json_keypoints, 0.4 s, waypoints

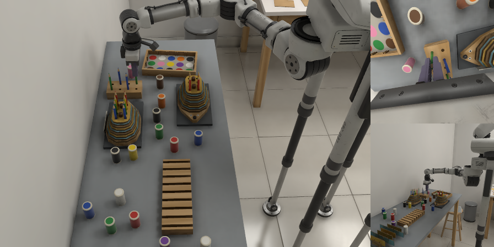R 786 -266 94, 1 0 -100, 1 100 0, 6. Base. Camera 642 919 1032, -3 -69 -72, -100 4 0
{"arm": {"points": [784.1, -265.8, 214.0, 785.4, -279.3, 94.1, 785.7, -253.2, 94.0]}, "base": [0.0, 0.0, 0.000]}

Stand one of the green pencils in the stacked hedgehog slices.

{"arm": {"points": [777.7, -263.7, 267.5, 779.5, -277.5, 147.6, 778.8, -250.6, 147.5]}, "base": [0.0, -0.2, 0.000]}
